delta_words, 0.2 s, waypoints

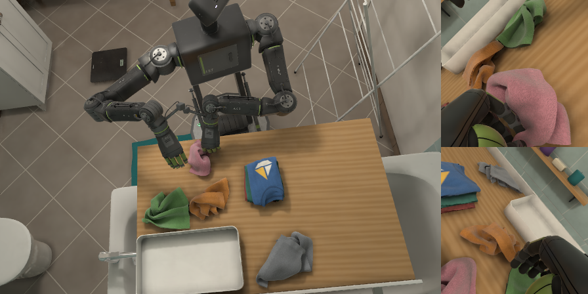R -294 1223 475, 1 100 -1, 46 -1 -89, 60, tips 15 9 124, 21 84 125, 4 84 125, -13 85 122, -28 87 109. L -202 1376 562, -1 100 0, 14 0 99, 0, tips 16 -40 124, 23 -58 125, 2 -51 127, -13 -48 122, -27 -49 110. Base. Camera 2248, -10 92 38, 99 11 0

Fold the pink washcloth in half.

R right 1 tipaway 0 open 1t500500500i500500500m500500500r500500500l500500500 L up 24 near 2 tipaway 0t505463480i498517493m503514492r500499500l500499500 B500500500
